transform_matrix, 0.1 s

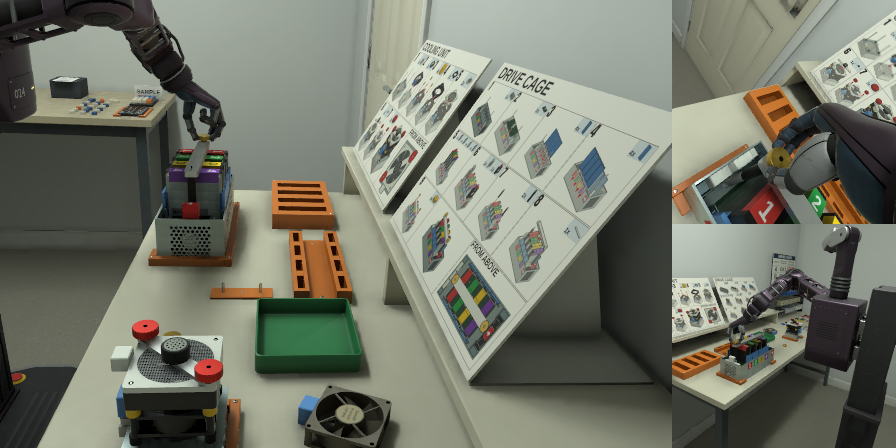R 455 20 177, -1 1 -100, 93 37 0, 18, tips 13 24 104, 20 54 106, 6 56 105, -8 35 47, -18 35 43. Base. Camera 585 -1165 458, 12 92 -37, 99 -11 6
matrix: -0.369 0.930 -0.005 0.455 0.930 0.369 0.005 0.020 0.007 -0.003 -1.000 0.177; gripper: 0.018; thumb: 0.013 0.024 0.104; index: 0.020 0.054 0.106; middle: 0.006 0.056 0.105; ring: -0.008 0.035 0.047; little: -0.018 0.035 0.043
base: 0.000 0.000 0.000

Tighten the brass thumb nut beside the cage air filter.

matrix: 0.115 0.993 -0.002 0.454 0.993 -0.115 -0.001 0.020 -0.002 -0.002 -1.000 0.177; gripper: 0.003; thumb: 0.016 0.040 0.099; index: 0.018 0.045 0.103; middle: 0.005 0.046 0.101; ring: -0.009 0.034 0.048; little: -0.018 0.034 0.043
